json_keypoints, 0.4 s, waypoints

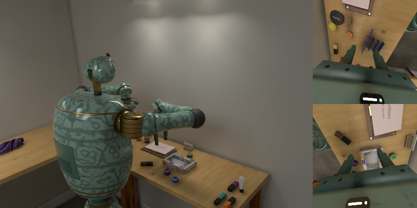R 409 -76 135, 0 1 -100, 100 3 0, 70. L 436 239 185, 0 0 -100, -100 -1 0, 52. Base. Camera -635 -1083 837, 68 67 -31, 68 -73 -7
{"right": {"points": [408.9, -76.2, 255.2, 363.9, -76.6, 135.3, 453.5, -74.4, 135.1]}, "left": {"points": [435.8, 239.4, 304.8, 400.0, 238.5, 184.7, 472.3, 239.3, 184.9]}, "base": [0.0, 0.0, 0.000]}

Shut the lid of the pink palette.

{"done": true}
